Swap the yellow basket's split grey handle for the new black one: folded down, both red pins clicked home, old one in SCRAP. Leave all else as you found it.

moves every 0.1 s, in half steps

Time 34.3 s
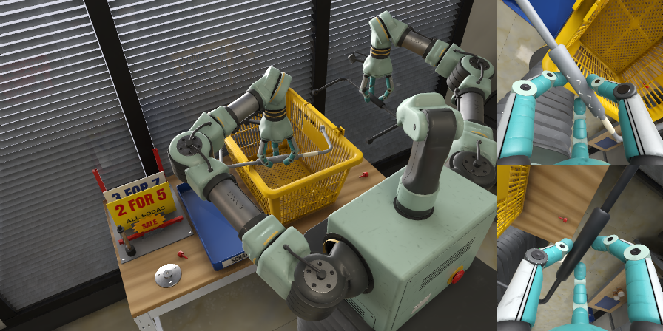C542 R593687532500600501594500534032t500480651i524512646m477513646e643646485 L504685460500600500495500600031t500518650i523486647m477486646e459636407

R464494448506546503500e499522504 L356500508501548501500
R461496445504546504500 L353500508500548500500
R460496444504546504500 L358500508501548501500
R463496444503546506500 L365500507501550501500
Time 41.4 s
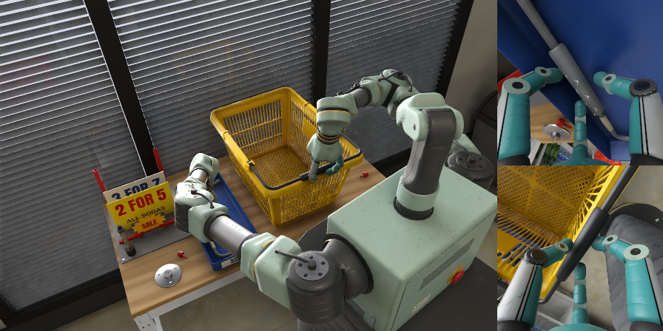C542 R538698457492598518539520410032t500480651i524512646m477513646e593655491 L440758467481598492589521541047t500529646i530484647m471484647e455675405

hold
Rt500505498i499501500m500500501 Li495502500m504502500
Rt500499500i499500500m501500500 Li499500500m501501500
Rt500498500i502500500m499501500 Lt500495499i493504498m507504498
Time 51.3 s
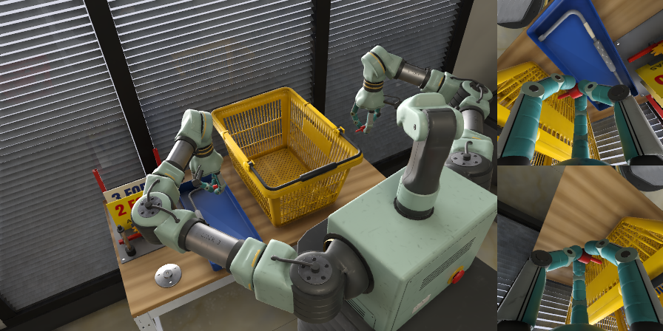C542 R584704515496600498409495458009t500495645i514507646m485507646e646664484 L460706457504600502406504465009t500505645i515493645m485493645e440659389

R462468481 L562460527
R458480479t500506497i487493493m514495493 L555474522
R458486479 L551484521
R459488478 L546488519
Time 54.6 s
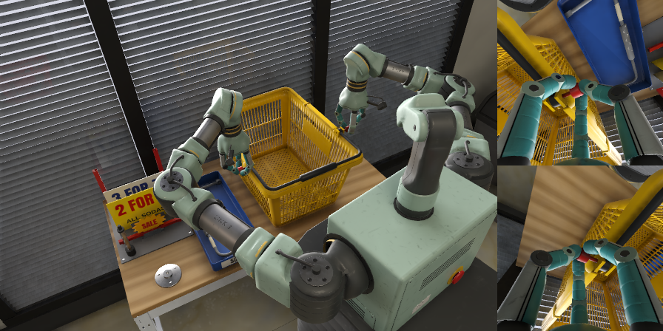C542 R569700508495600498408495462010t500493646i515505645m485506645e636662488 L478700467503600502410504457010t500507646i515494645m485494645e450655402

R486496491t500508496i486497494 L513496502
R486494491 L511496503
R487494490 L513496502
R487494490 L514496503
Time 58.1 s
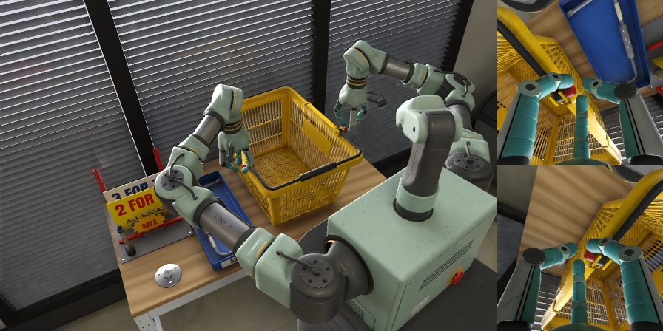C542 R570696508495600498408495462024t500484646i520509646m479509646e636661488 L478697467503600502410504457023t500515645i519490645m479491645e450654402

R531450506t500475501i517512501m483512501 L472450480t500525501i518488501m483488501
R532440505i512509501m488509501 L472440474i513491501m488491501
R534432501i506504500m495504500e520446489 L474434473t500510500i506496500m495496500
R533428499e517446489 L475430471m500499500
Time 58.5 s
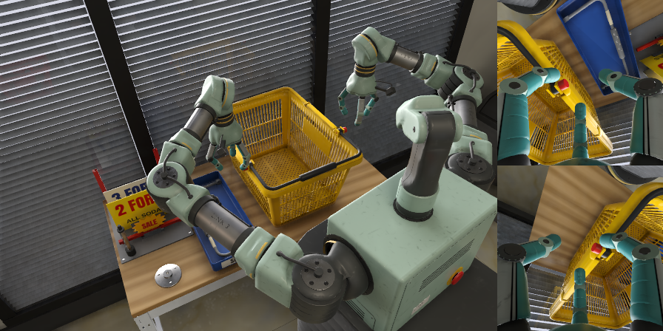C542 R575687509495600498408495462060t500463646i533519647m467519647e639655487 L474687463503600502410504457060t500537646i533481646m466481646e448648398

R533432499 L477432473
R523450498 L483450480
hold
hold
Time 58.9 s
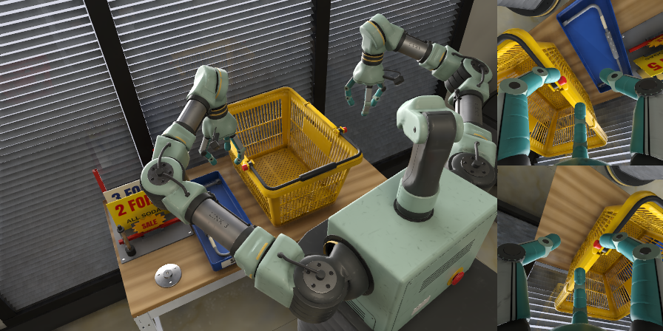C542 R579680509495600498408495462060t500462646i533519646m467519646e642648485 L471680460503600502410504457060t500538646i533481646m467481646e447642395

hold
hold
hold
hold
hold
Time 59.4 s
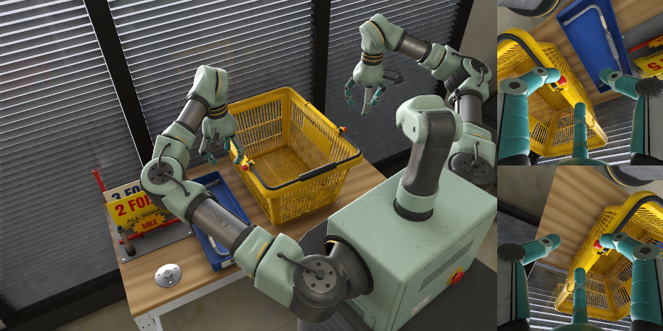C542 R579680510495600498408495462060t500462646i533519646m467519646e642648485 L471680460503600502410504457060t500538646i533481646m467481646e447642395

R499496496
L500496497
hold
hold
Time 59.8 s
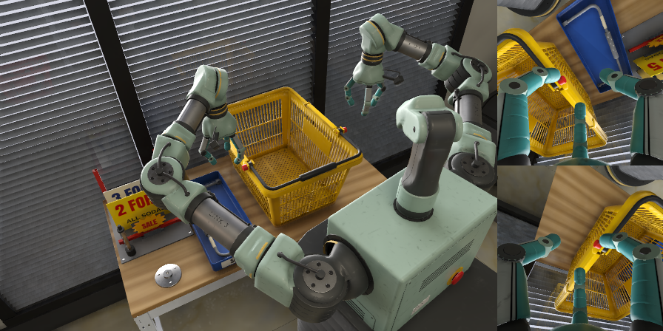C542 R579680510495600498408495462060t500462646i533519646m467519646e641648485 L471680460503600502410504457060t500538646i533481646m467481646e447641395

hold
hold
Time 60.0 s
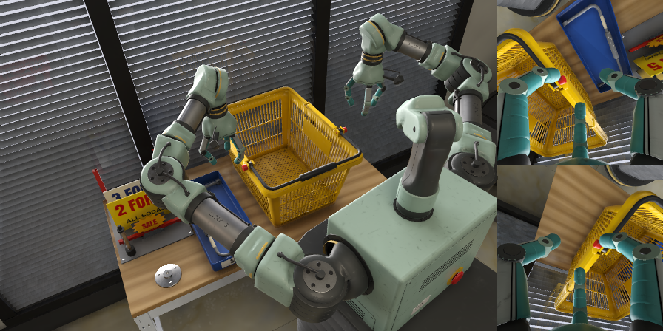C542 R579680509495600498408495462060t500462646i533519646m467519646e641648485 L471680460503600502410504457060t500538646i533481646m467481646e447641395

hold
R500496497
done
